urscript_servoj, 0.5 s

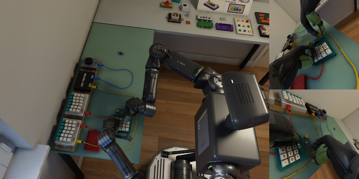R joints 92 33 -107 122 58 -105 139, 422 -168 50, 1 -2 -100, 65 -76 2, 21, tips 15 28 124, 24 65 125, 6 65 125, -10 40 66, -21 39 59. L joints 51 7 -47 76 68 -75 -41, 499 -69 12, 0 -10 -99, -7 99 -10, 0, tips 33 -78 94, 29 -110 121, 6 -40 64, -10 -38 59, -22 -38 55. Torso joints 406. Base. Camera 379 390 1140, 3 -55 -84, -99 -12 4
servoj([1.6111, 0.5819, -1.8756, 2.1321, 1.0096, -1.8253, 2.4185]) # right
rq_move(198) # right
set_thumb([0.015, 0.028, 0.124]) # right
set_index([0.024, 0.065, 0.125]) # right
set_middle([0.006, 0.065, 0.125]) # right
set_ring([-0.010, 0.040, 0.066]) # right
set_little([-0.021, 0.039, 0.059]) # right
servoj([0.8815, 0.1293, -0.8177, 1.3216, 1.1951, -1.3015, -0.7186]) # left
rq_move(255) # left
set_thumb([0.033, -0.078, 0.094]) # left
set_index([0.029, -0.110, 0.121]) # left
set_middle([0.006, -0.040, 0.064]) # left
set_ring([-0.010, -0.038, 0.059]) # left
set_little([-0.022, -0.038, 0.055]) # left
set_torso([0.406])
set_base([0.000, 0.000, 0.0000])

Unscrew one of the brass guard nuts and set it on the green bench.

servoj([1.7668, 0.3631, -2.0631, 1.8301, 1.5124, -1.7946, 2.9145]) # right
set_thumb([0.015, 0.029, 0.124]) # right
set_index([0.024, 0.064, 0.126]) # right
set_middle([0.006, 0.064, 0.125]) # right
servoj([0.8838, 0.1258, -0.8355, 1.3147, 1.1697, -1.3128, -0.7081]) # left
set_thumb([0.033, -0.079, 0.094]) # left
set_index([0.027, -0.100, 0.125]) # left
set_little([-0.022, -0.038, 0.054]) # left
